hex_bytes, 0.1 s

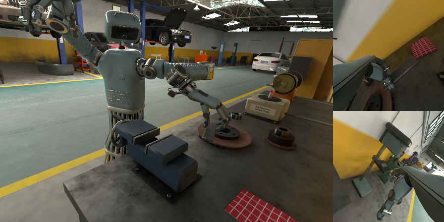R -330 -20 568, 0 100 0, -32 0 -95, 108, tips 16 23 126, 25 155 127, 7 155 127, -11 156 122, -28 156 103. L 203 283 628, 7 99 7, -92 4 39, 35, tips 16 -64 127, 25 -115 127, 7 -116 127, -11 -113 122, -28 -113 106. Camera 1295, 2 35 94, 100 -7 0

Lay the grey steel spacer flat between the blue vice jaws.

80080080080080080000080080080080080080080080080080080080080080080085C8EF7BB80A80687BD06800800800800800800800800800800800800800800800
